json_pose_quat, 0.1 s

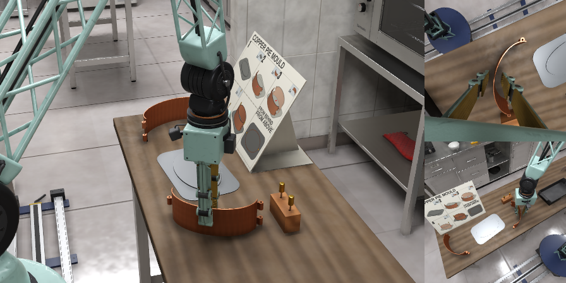R 323 -509 71, 0 0 -100, 81 -59 0, 38. Base. Camera -766 -81 908, 81 -33 -49, -38 -93 0
{"arm": {"position": [0.323, -0.509, 0.071], "rotation": [0.002, -0.891, -0.454, 0.000], "gripper": 0.038}, "base": [0.000, 0.000, 0.000]}

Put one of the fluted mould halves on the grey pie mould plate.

{"arm": {"gripper": 0.000}}
